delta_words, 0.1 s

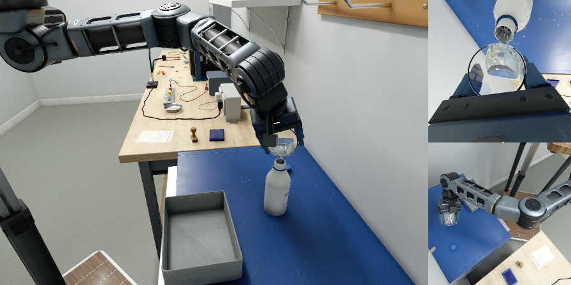R 161 319 546, 36 87 34, -93 34 11, 71. Camera 484, -1 50 87, 100 3 0

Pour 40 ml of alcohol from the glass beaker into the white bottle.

R left 1 up 2 near 1 tipaway 2 close 12
